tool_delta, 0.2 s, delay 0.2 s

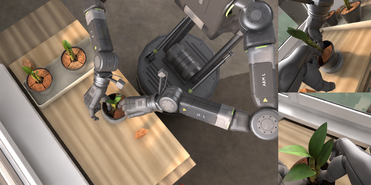R -143 1156 261, 23 90 -36, -76 -7 -65, 29, tips 13 17 124, 15 79 125, 6 43 74, -10 40 66, -21 39 60. L -33 1158 286, -20 98 2, 98 20 5, 50, tips 15 -2 124, 15 -90 125, 6 -44 74, -10 -40 66, -21 -39 60. Base. Camera 1239, 0 96 29, 100 0 0

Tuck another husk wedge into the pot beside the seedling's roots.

R500500500500501500507t504493500i500500500m500500500r500500500l500500500 L500500500500500500501t500500500i500498500m499500500r500500500l501500500 B500500500
